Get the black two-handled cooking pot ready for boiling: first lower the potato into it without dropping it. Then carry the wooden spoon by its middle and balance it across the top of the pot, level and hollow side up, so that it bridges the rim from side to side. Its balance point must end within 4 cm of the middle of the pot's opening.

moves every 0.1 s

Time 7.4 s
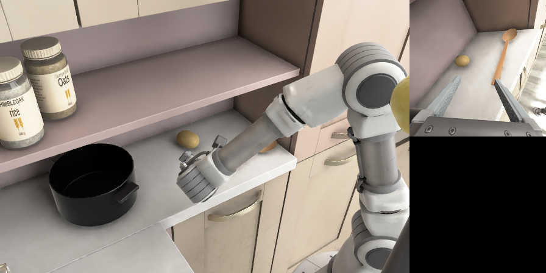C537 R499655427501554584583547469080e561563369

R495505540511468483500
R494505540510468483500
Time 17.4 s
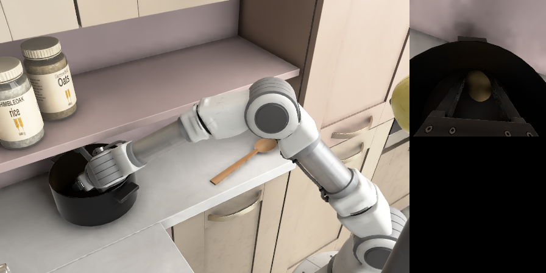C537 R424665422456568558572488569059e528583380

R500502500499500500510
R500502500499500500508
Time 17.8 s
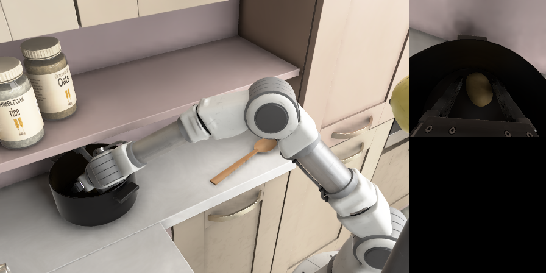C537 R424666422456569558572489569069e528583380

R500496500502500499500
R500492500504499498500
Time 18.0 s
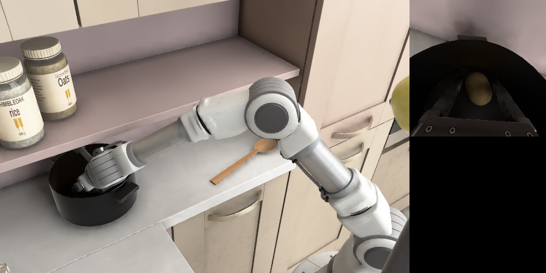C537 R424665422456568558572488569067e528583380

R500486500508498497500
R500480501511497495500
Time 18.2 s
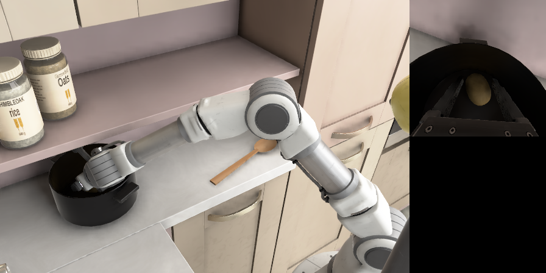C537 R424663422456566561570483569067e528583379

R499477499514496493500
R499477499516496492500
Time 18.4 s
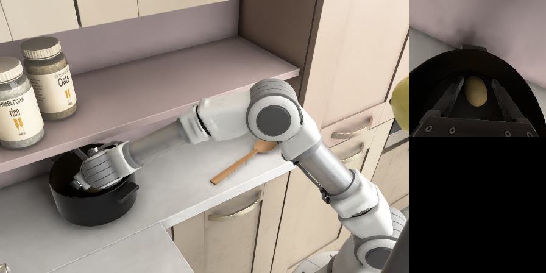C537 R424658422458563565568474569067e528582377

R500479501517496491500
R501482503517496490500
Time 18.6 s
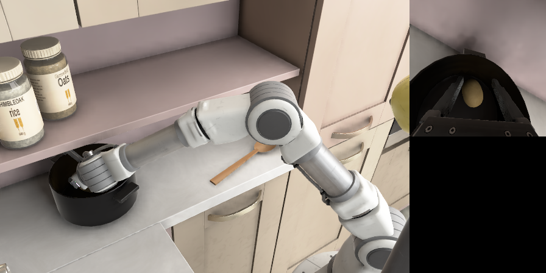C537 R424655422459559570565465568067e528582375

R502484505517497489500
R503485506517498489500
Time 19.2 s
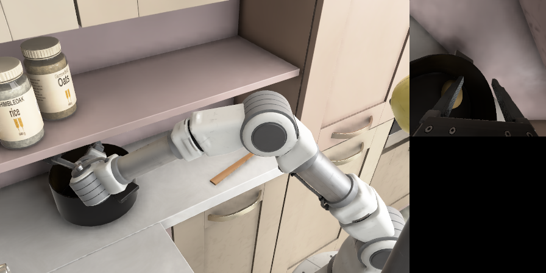C537 R427645426468539587548428550067e525584370

R524478503517503491500
R531477499517505493500
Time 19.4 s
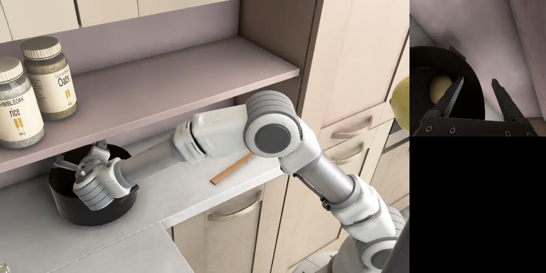C537 R432640427472530591544420540067e526583368

R536477494515506496500
R539480491512507499500
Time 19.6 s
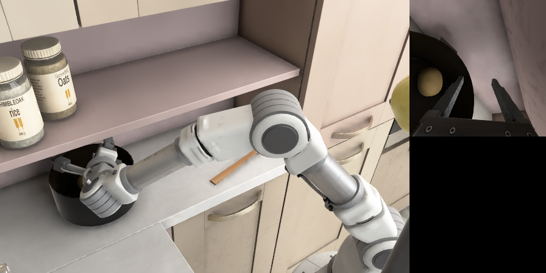C537 R437637426475523594542415532067e529581365

R540484490510508501500
R541487490507508503500
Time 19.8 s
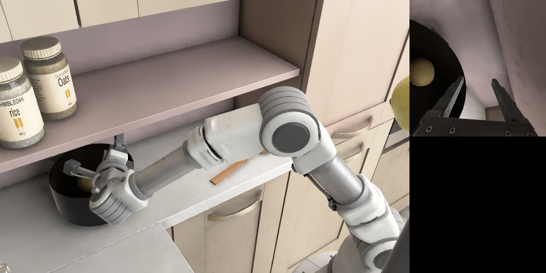C537 R447632424481514597544413521067e532578363

R542489491505509506475
R546491493503510509500
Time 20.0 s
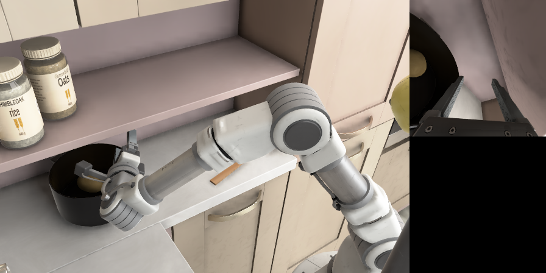C537 R455630422485510598548414516061e535576361

R548495496501512511500
R551497499499513512500
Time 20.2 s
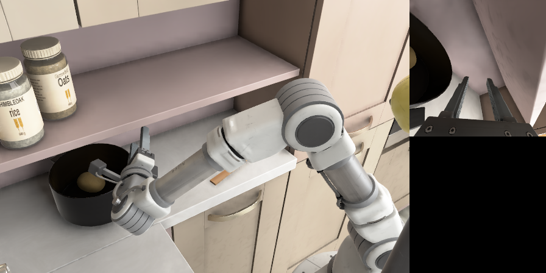C537 R462629421490508599553416512042e539573360

R550500502498514514500
R547502504498513515500
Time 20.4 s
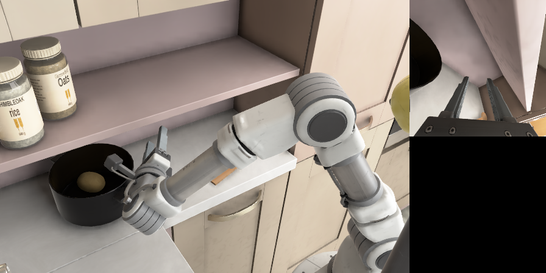C537 R475628421500509600563423507042e542571360

R544504507498513515500
R542505509498513515500
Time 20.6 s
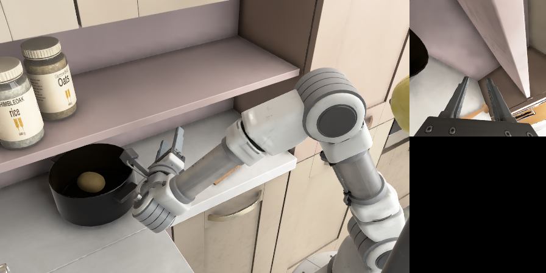C537 R484629422508510599572430502042e545569361

R539506511499513516500
R538508512499513516500
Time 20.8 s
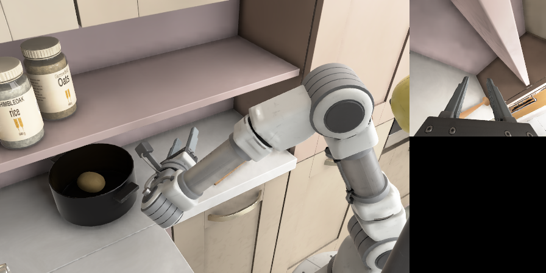C537 R490630423513512598577436497042e548568362

R536509513499513515500
R535510514500513515500
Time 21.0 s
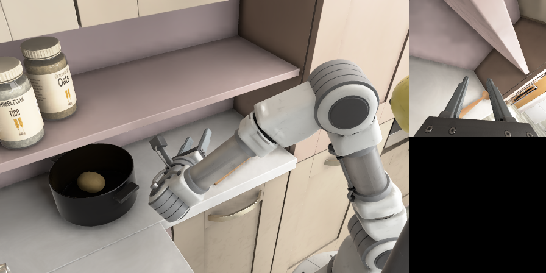C537 R498631426520514597583445490042e550567363

R533512515500513516500
R532514516500513516500
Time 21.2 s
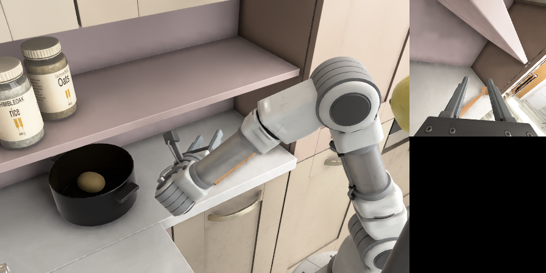C537 R506634429529517594588457481042e551566364

R531516517500513515500
R530519518500513515500
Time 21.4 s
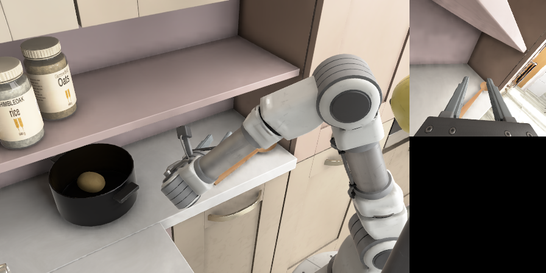C537 R511636432534520592590464475042e551566365

R528522519500512515500
R528526520500513515500
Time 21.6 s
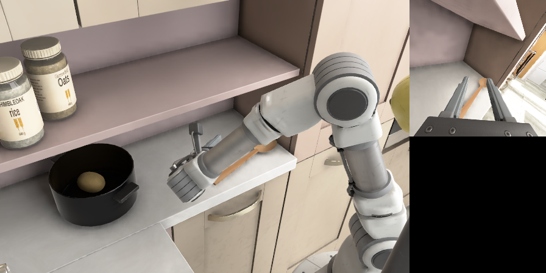C537 R517640435539523589591474467042e551566367

R526530521500513514500
R524534521499512514500
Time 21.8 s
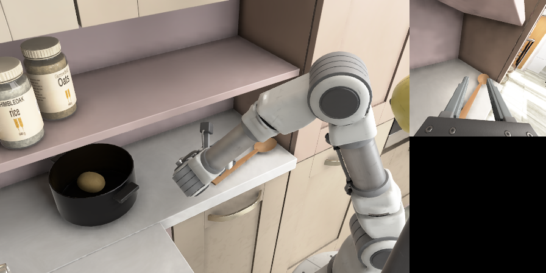C537 R524647440546528584589485456042e550567369

R520533520499510512500
R515529516499508509500e486508507
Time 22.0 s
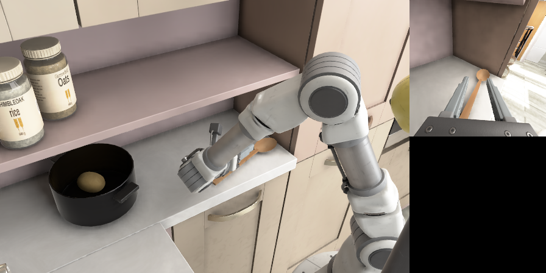C537 R528654445549533581586493450042e548568372

R508521510500505505500e488507504
R503510503
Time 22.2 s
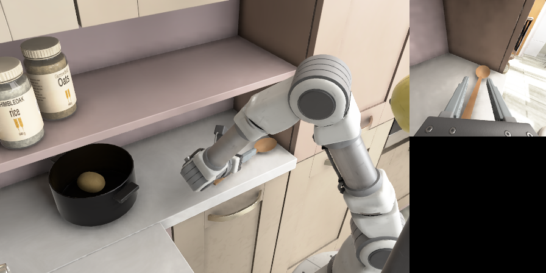C537 R530659447551535578584496446042e545570372

hold
hold
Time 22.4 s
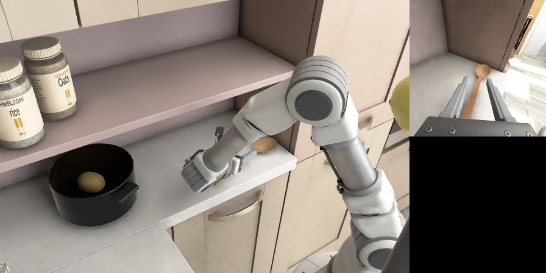C537 R530660447552535578584497446042e544570373

hold
R502506502500501501500
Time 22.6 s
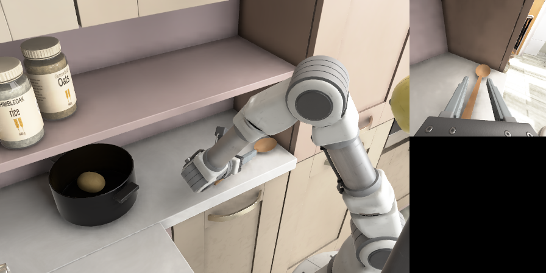C537 R530660447551535578584497446042e544570373

R503513504500502503500
R504517506500503503500
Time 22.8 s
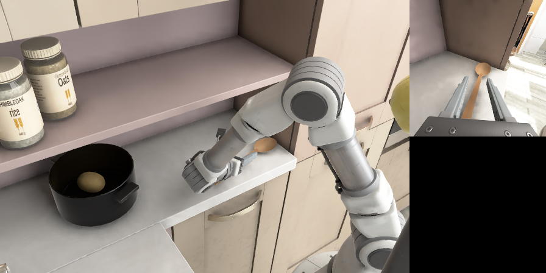C537 R531663448552536577583499445042e543571374

R504516505499503503500
R503513504
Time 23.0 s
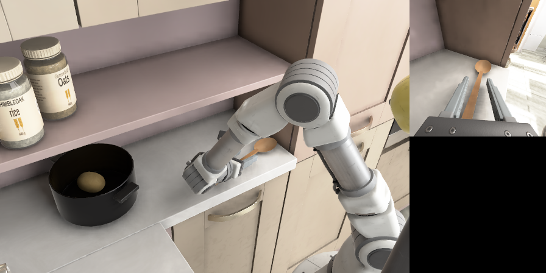C537 R532666449553537576582500443042e541573375

R502509502
R501505501
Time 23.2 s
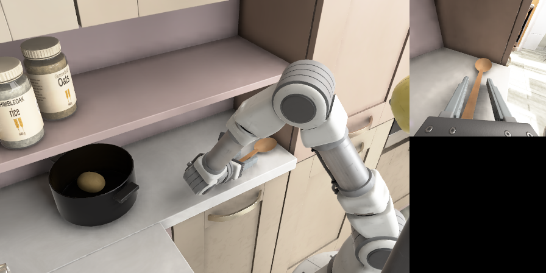C537 R532667449553538576582500443042e540573375

hold
hold
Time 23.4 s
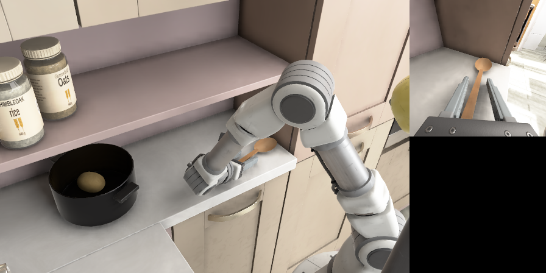C537 R532668449553538576582500443042e540573375

R500500500500500500460
R500500500500500500460
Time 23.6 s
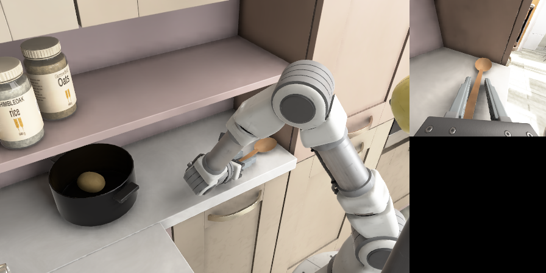C537 R532668449553538576582500443032e540573375

R500500500500500500468
hold
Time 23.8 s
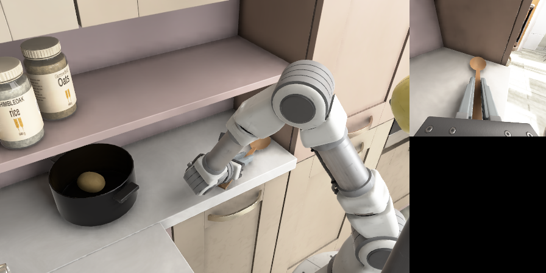C537 R532668449553538576582500443012e540573375

R500501500
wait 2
R497493499501499501500
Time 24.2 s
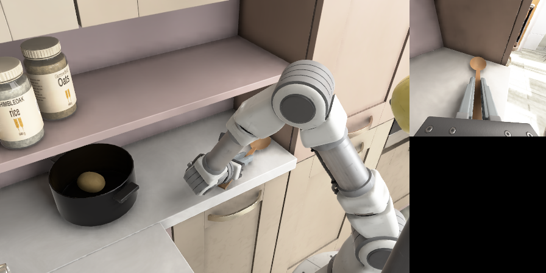C537 R532667449553538576582500443012e540573375

R494485497
R487477492501497502500
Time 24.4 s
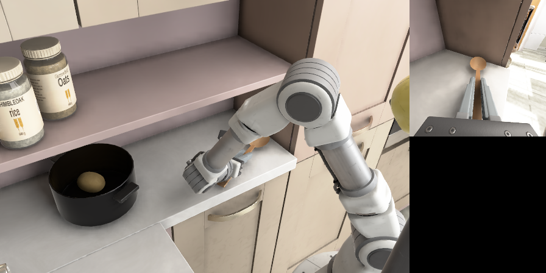C537 R531664449552538577583501444012e542572375

R479473488501495503500
R469470482503493505500
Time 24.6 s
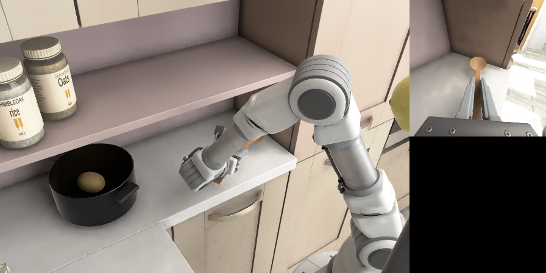C537 R526658446548538579585504447012e545570373

R462471478504492506500
R455473475504491507500
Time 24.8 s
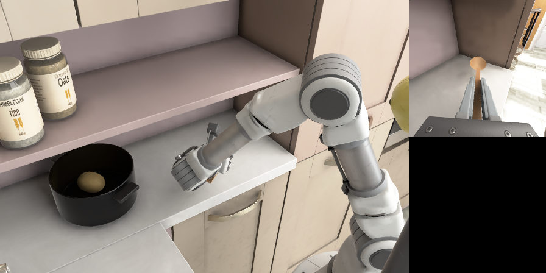C537 R520654442543538582587508451012e548568370

R453477475504491508500
R451480475503491508500
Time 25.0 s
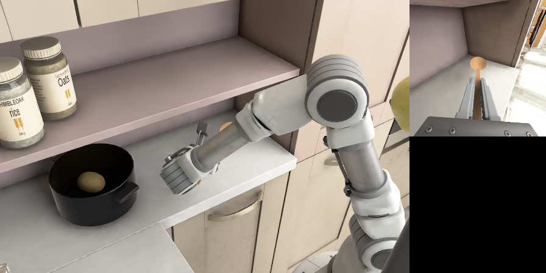C537 R511649438536538585589514457012e549567368

R450481474503491508500
R449482474503491508500
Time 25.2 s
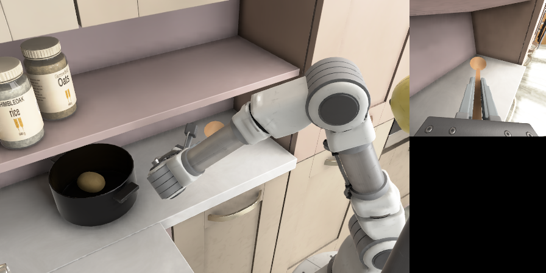C537 R498644431526538589591521464012e548568366

R448482475504491508500
R448483475504490508500
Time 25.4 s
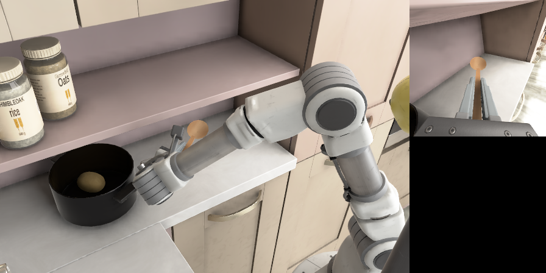C537 R488641426519537591592527470012e546569364

R448484475503490508500
R447486476503490508500
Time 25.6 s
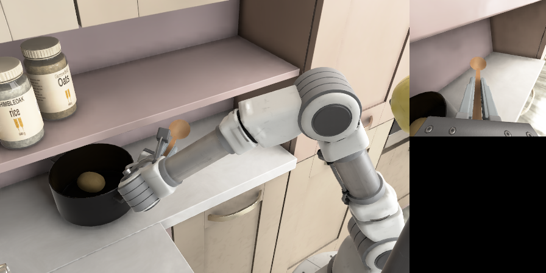C537 R480638422513536592592531475012e544570362

R447488477503491508500
R448491479503491508500
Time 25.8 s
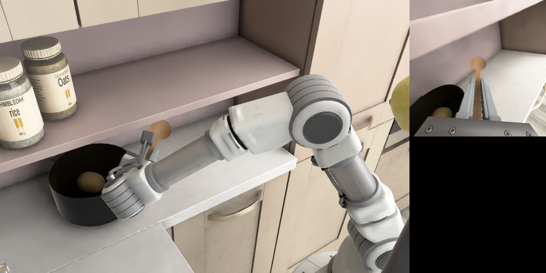C537 R466635417503534594591538483012e540572360

R450495481502491508500
R458500486502492506500
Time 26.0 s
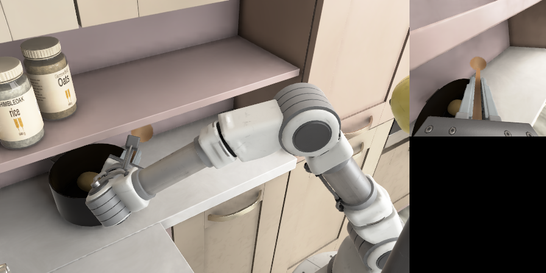C537 R459635414498533594590541488012e536575359

R468503491501494505500
R482502496
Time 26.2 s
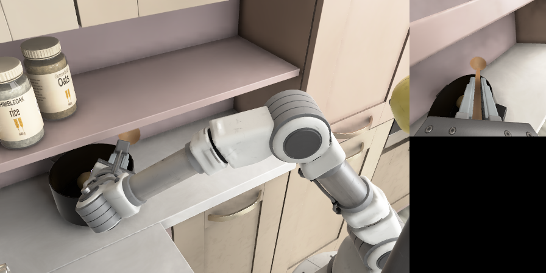C537 R451635412492532594589545492012e533577358

hold
R499500500500499500500
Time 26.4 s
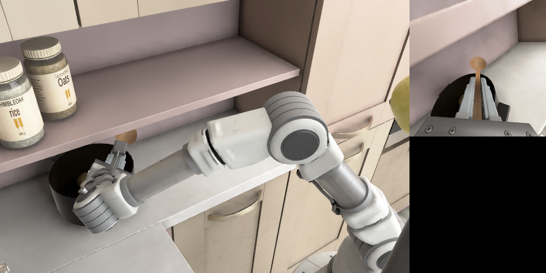C537 R450635412491532594589545493012e532578358

hold
hold
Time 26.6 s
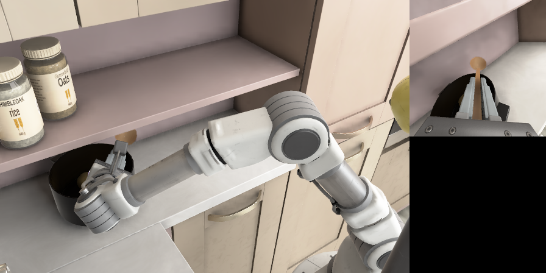C537 R450635412491532594589545493012e533578358

R497501500502496496500
R494502500503492492500
